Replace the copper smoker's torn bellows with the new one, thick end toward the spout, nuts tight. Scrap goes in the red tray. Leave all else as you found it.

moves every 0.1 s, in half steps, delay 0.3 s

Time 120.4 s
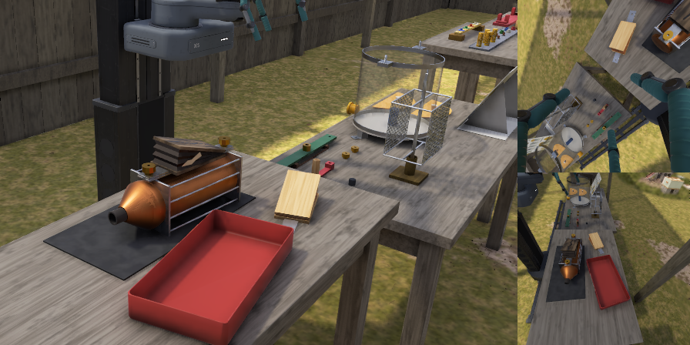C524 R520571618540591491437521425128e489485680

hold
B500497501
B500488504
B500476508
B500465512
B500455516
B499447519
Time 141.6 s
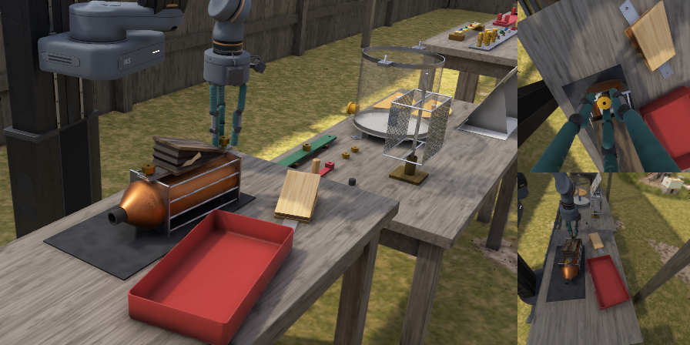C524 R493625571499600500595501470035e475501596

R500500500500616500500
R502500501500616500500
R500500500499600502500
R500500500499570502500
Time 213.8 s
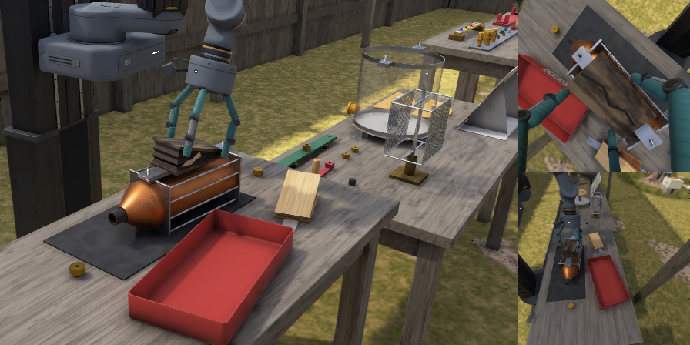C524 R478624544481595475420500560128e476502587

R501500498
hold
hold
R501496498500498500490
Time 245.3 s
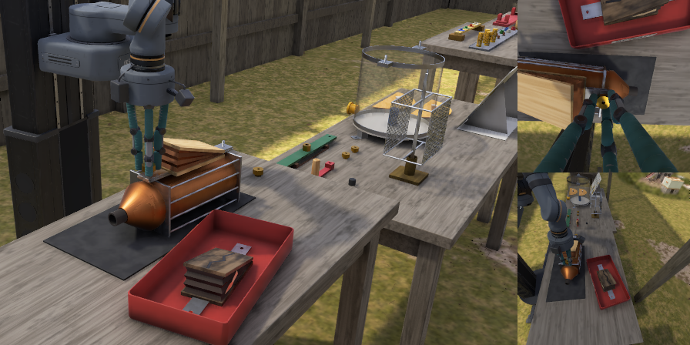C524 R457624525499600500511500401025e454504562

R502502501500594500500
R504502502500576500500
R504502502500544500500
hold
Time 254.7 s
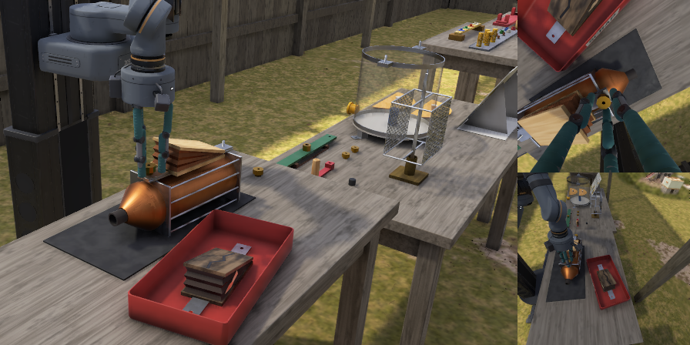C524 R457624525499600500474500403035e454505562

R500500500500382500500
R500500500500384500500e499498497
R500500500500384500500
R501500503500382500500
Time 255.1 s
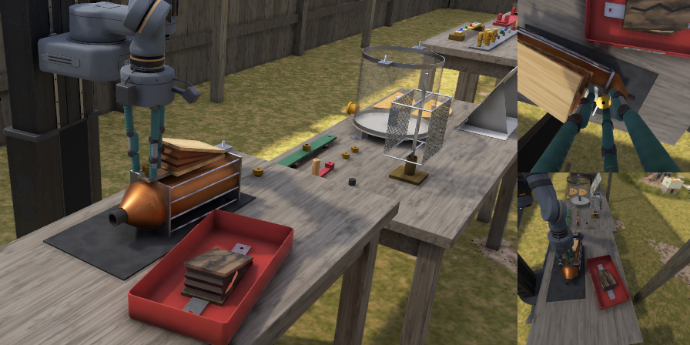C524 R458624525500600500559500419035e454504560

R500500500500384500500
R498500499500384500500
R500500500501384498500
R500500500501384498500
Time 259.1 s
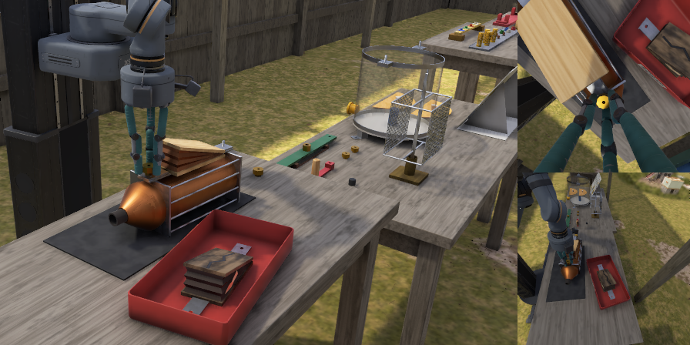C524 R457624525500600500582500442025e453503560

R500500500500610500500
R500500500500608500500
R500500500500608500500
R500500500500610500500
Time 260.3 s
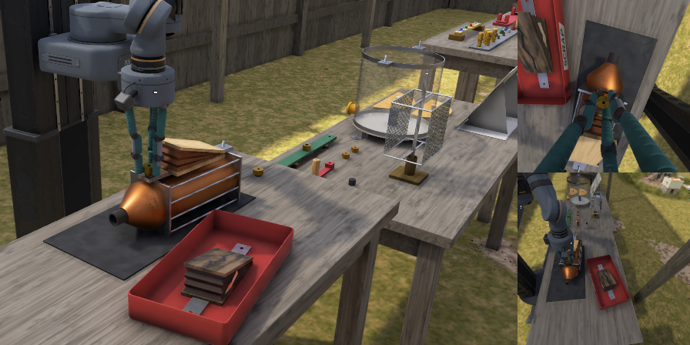C524 R458624525500600500408500462025e455506564

hold
hold
R502500501500498500500
R502500501500476500500
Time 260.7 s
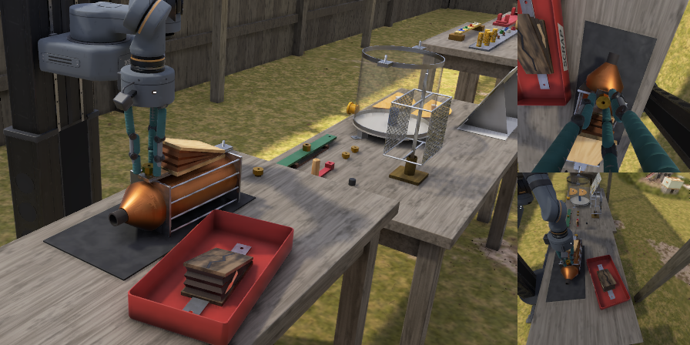C524 R457624525500600500408500462035e454506564

R500500500500446500500
R500500500500418500500
R500500500500396500500
R501500498500386500500
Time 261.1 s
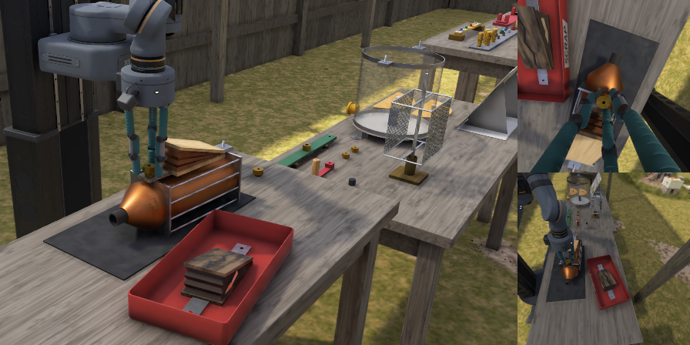C524 R458624525499600500414500450035e455506564

R498500499501384498500
R499500502501384498500
R500500500500384500500
R500500500500384500500
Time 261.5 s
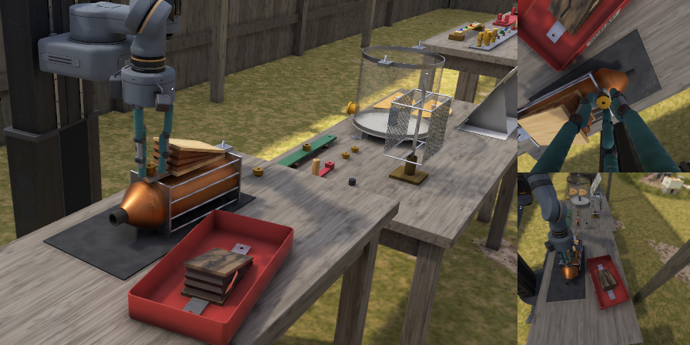C524 R458624525499600500475500403035e454505562

R500500500500384500500
R500500500500384500500
R500500500501384498500e497498496
R500500500501384498500
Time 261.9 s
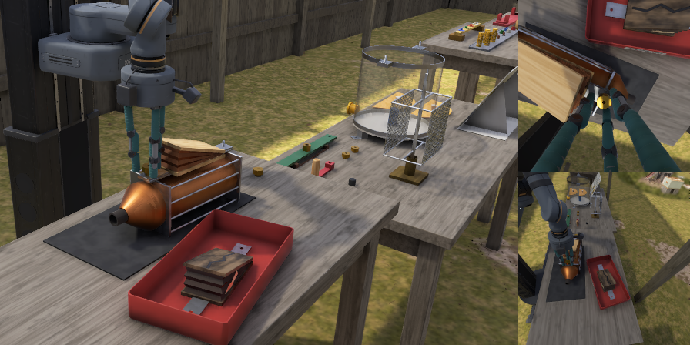C524 R457624525499600500559500419035e454504560

R500500500500382500500
R500500500500384500500
R500500500500384500500
R500500500500384500500
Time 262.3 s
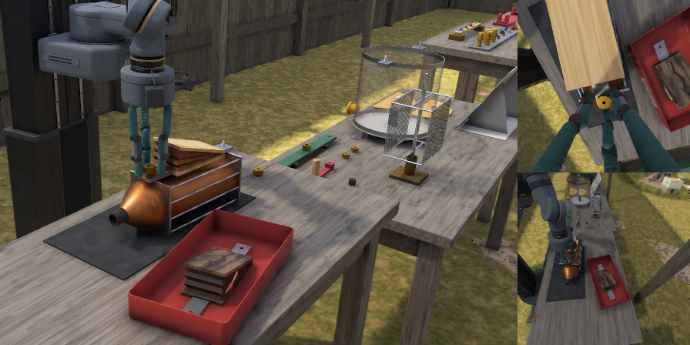C524 R457624525500600500600500495035e453503559

R500500500500384500500
R498500499500384500500
R500500500500384500500
R500500500500384500500
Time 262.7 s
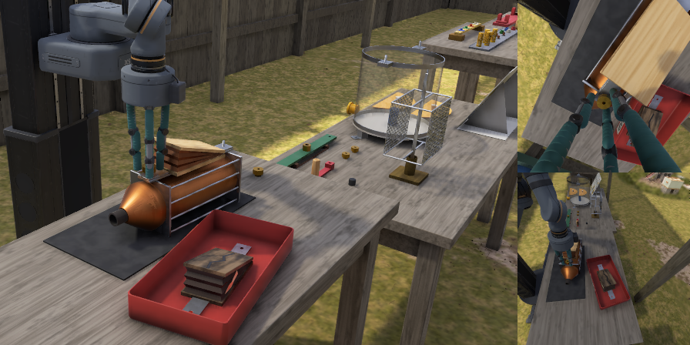C524 R458624525500600500566501575035e453502558

R499500502502384501500
R500500500500392500500
R500500500500404500500
R500500500500438500500
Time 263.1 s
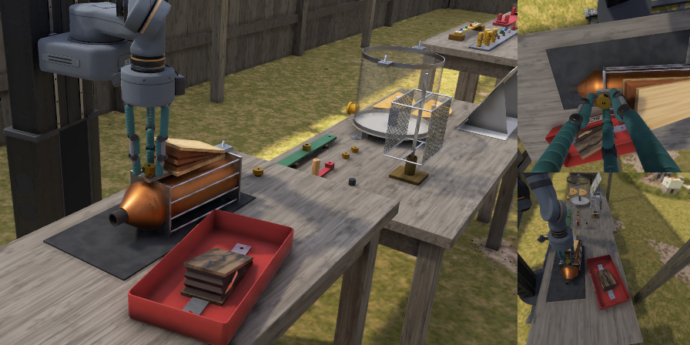C524 R457624525500600500484500599035e452500556

R500500500
hold
R500500500500500500500
hold
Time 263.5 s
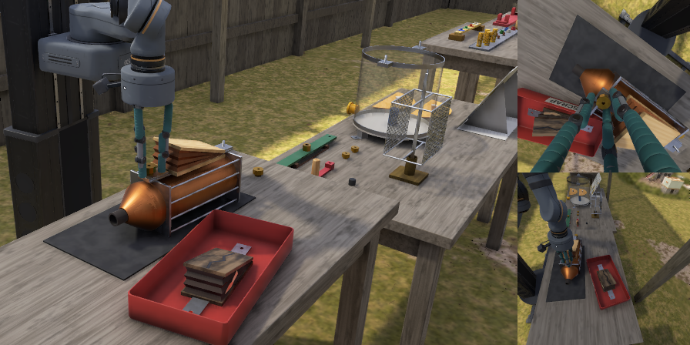C524 R457624525500600500432500573035e451500554

R500500500500500500484
hold
hold
hold
hold
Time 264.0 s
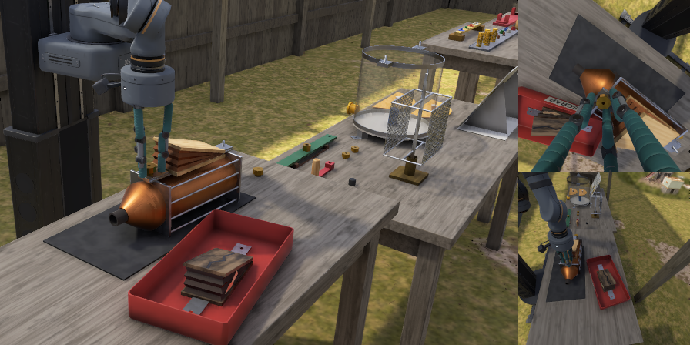C524 R457624525500600500432500573032e451500554

hold
R500500500500502500500
R500500500500522500490
R500500500500550500500
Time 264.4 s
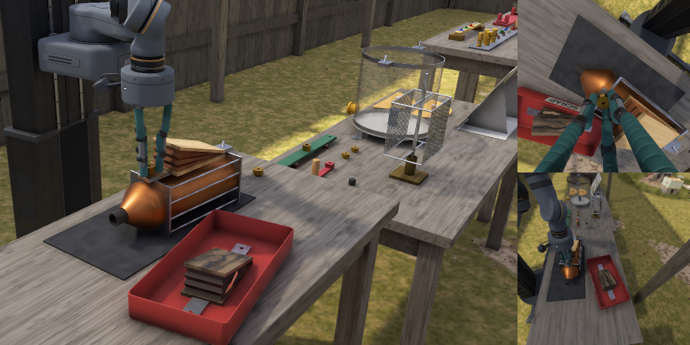C524 R458624525500600500432500573026e451500554

R500500500500576500500
R500500500500596500500
R500500500500606500500
R500500500500610500500
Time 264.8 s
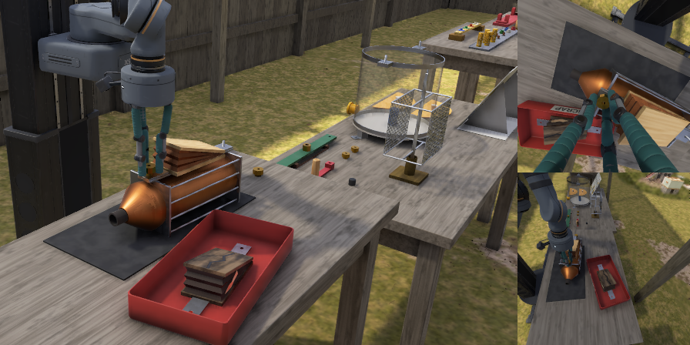C524 R458624525500600500453500588025e451500554

R500500500500610500500
R500500500500608500500
R498500499500608500500
R498500499500608500500
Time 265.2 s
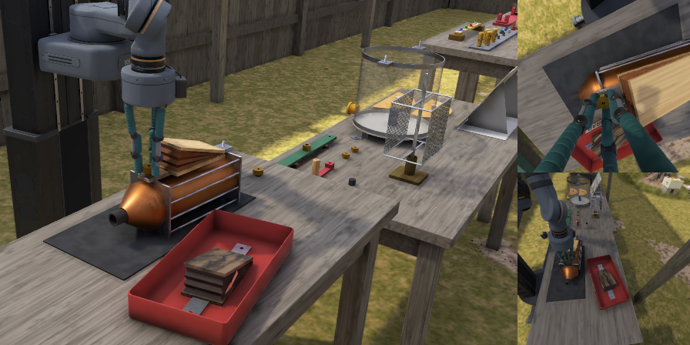C524 R458625525499600500532500595025e452501556

R500500500500608500500
R500500500500608500500
R500500500500608500500
R500500500500608500500
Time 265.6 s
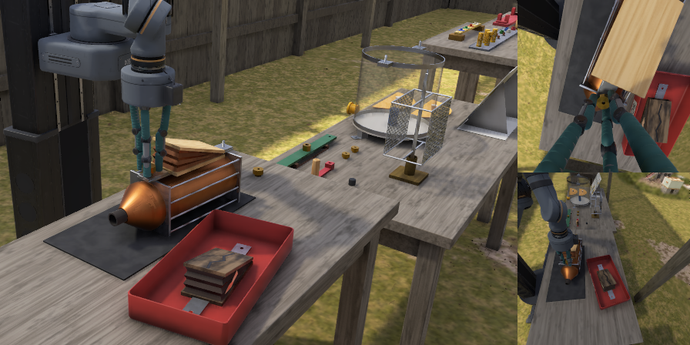C524 R458625525500600500591500540025e453502557

R500500500500610500500
R500500500500610500500
R500500500500608500500
R499500502500608500500
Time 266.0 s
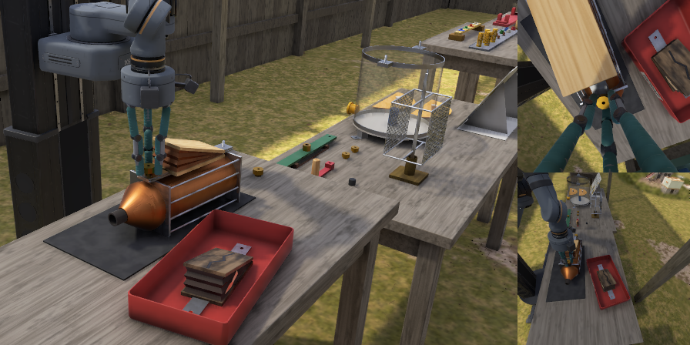C524 R458625525500600500592500460025e453503559

R499500502500610500500
R501500503500610500500
R502500501500608500500
R502500501500610500500
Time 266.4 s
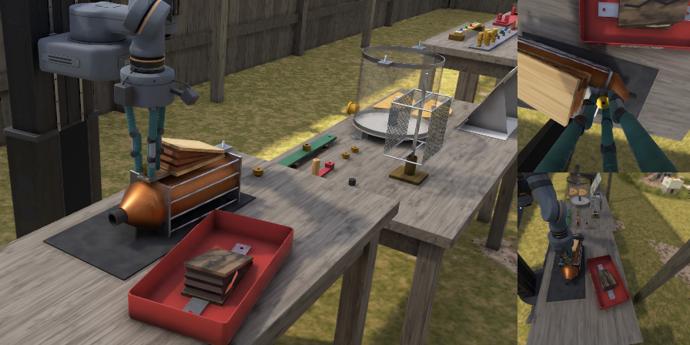C524 R457625525500600500532500405025e454504561

R502500501500610500500
R502500501500608500500
R502500501500592500500
R502500501500574500500
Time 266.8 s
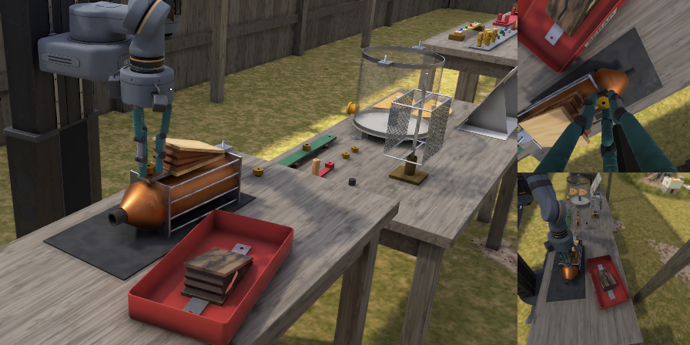C524 R457625525500600500451500413025e454505562

R502500501500544500500
R502500501500516500500
hold
hold
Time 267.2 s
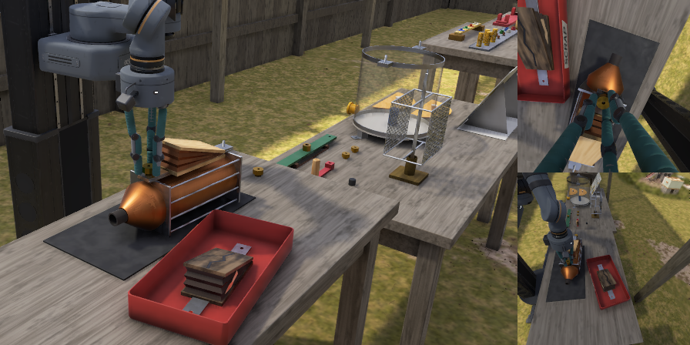C524 R457625525500600500409500459025e454506564

R502500501500500500510
hold
hold
hold
R498500499500488500500
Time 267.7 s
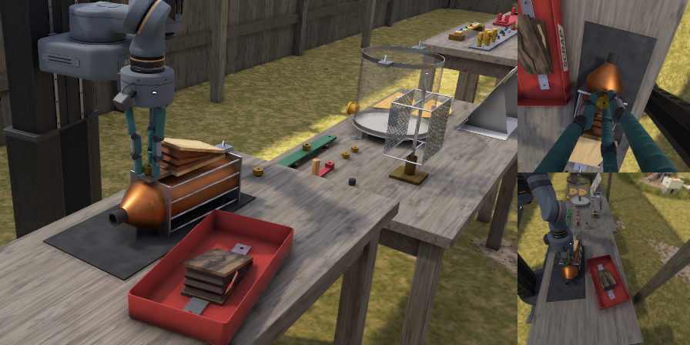C524 R457625525500600500407500462026e454506564

R498500499500462500500
R500500500500432500500
R500500500500406500500
R498500499500390500500
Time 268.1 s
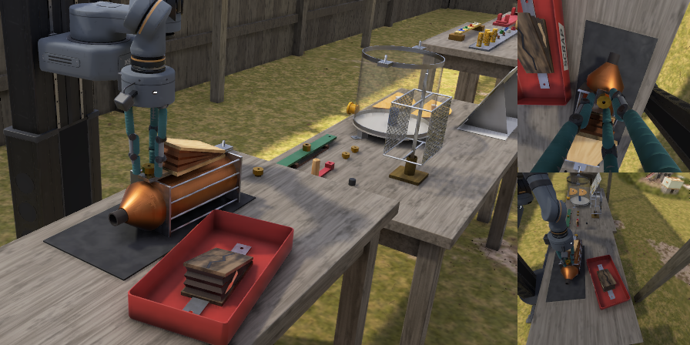C524 R458625525500600500409500459035e455506564

R501500498500384500500
R500500500500384500500
R500500500500382500500
R500500500500384500500
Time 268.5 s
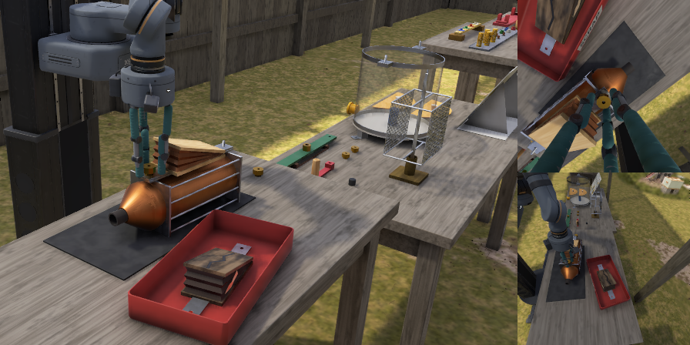C524 R457625525500600500454500411035e454505562

R500500500500384500500
R500500500501384498500
R500500500501384498500
R498500499500384500500
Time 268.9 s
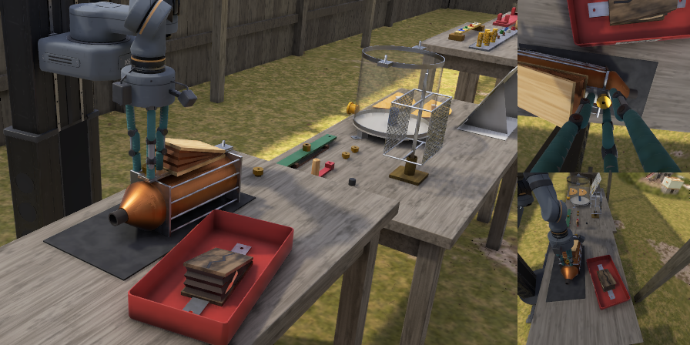C524 R458625525499600500540500408035e454504561

R500500500500384500500
R500500500500384500500e498496499
R500500500500384500500
R500500500500384500500
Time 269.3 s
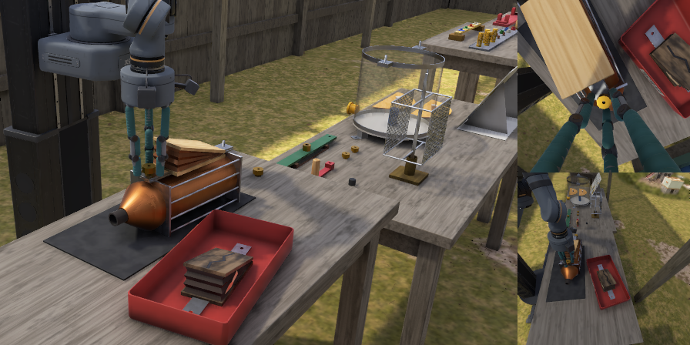C524 R457625525500600500596500473035e453503559

R500500500500384500500
R500500500500384500500
R500500500500384500500
R500500500500384500500
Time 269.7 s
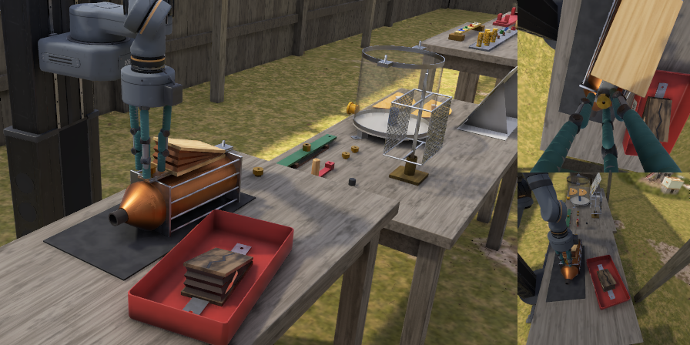C524 R458625525500600500582500558035e453502558

R500500500500384500500
R499500502502388501500
R500500500500396500500
R500500500500420500500
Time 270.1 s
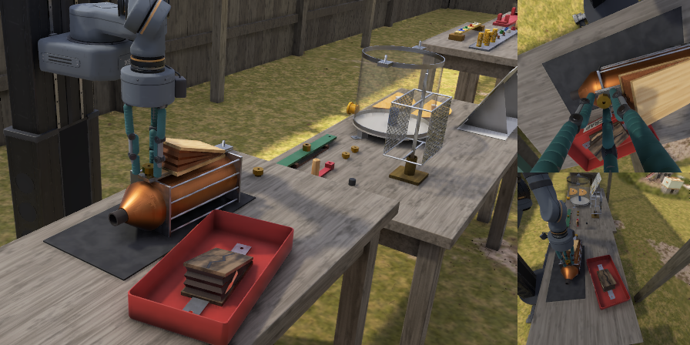C524 R458625525500600499506501600035e452501556

R500500500500458500500
hold
hold
R500500500500502500480
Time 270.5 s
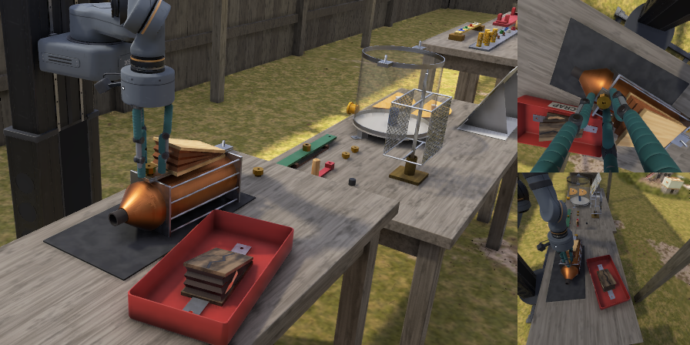C524 R458625525500600500436500577035e451500554

hold
hold
hold
hold
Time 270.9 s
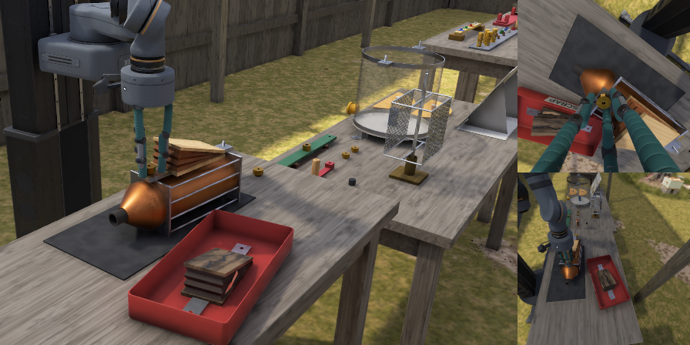C524 R458625525500600500432500573035e451500554

hold
hold
R500500500500516500500
R500500500500536500500
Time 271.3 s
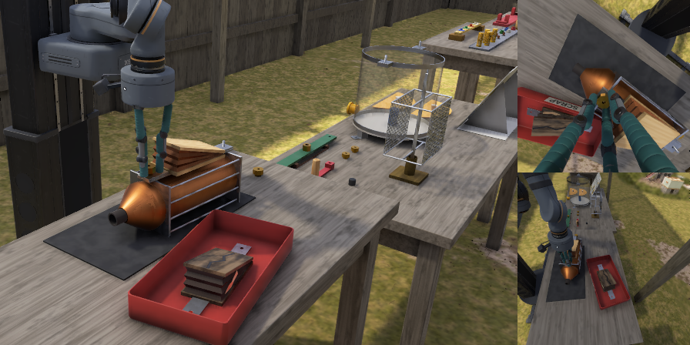C524 R458625525500600500432500574026e451500554

R500500500500566500500
R500500500500592500500
R500500500500604500500
R500500500500608500500
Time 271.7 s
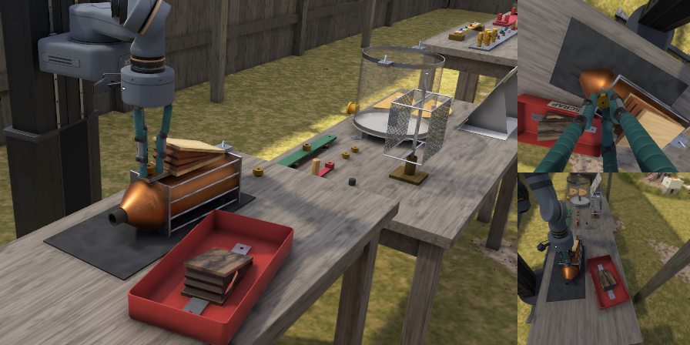C524 R458625525500600500443500582025e451500554

R500500500500610500500
R500500500500610500500
R500500500500608500500
R500500500500608500500
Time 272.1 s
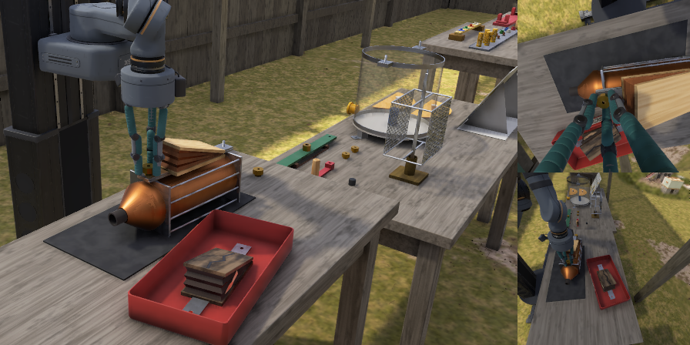C524 R458625525500600500515500599025e452501556

R500500500500608500500
R502500501500608500500
R502500501500610500500
R502500501500610500500
